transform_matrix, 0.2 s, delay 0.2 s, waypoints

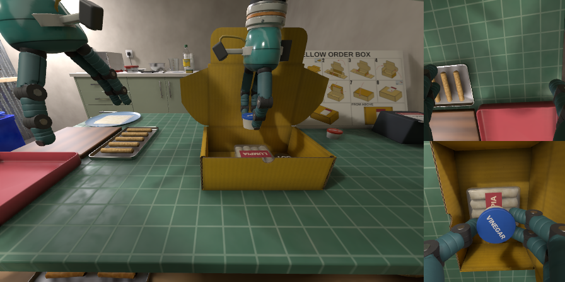R 507 -84 123, 0 0 -100, 100 2 0, 30, tips 0 -24 145, 12 24 147, -12 23 146. L 454 198 150, 9 -13 -99, -98 18 -11, 126, tips 0 75 145, 12 -74 147, -12 -74 146. Base. Head 0 26. Camera 195 0 221, 90 0 -43, 0 -100 0
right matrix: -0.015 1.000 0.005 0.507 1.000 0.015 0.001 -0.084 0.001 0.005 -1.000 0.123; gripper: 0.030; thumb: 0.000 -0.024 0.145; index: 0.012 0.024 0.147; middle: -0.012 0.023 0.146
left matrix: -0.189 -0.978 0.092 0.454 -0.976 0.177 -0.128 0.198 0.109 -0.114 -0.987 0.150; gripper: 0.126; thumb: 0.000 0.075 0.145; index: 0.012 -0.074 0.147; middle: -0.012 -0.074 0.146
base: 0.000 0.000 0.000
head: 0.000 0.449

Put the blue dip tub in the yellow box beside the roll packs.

right matrix: -0.006 1.000 0.003 0.504 1.000 0.006 0.010 -0.033 0.009 0.003 -1.000 0.122; gripper: 0.016; thumb: 0.000 -0.011 0.141; index: 0.012 0.012 0.143; middle: -0.012 0.014 0.144
left matrix: -0.189 -0.978 0.091 0.454 -0.976 0.177 -0.129 0.198 0.110 -0.113 -0.987 0.149; thumb: 0.000 0.076 0.146
head: 0.002 0.448
